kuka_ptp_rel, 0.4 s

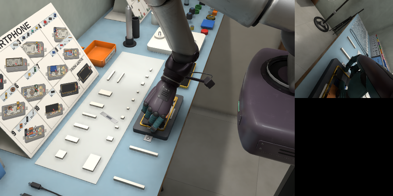R joints -1 72 -30 118 -78 -70 -29, 375 -37 18, 31 1 -95, 0 100 1, 16, tips 18 25 107, 18 68 108, 6 44 65, -10 42 58, -22 41 52. Torso joints 854. Camera 189 556 674, 25 -71 -66, -94 -34 1

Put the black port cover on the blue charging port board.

PTP_REL {A1 -0.97, A2 -1.41, A3 -0.97, A4 0.00, A5 -2.06, A6 0.75, A7 3.27}
GRIP(15.8)
SET_thumb({thumb_x -0.7, thumb_y 0.6, thumb_z -1.2})
SET_middle({middle_x 0.0, middle_y -0.5, middle_z 3.1})
SET_ring({ring_x 0.1, ring_y -0.1, ring_z 2.1})
SET_little({little_x -0.6, little_y 0.8, little_z 1.4})
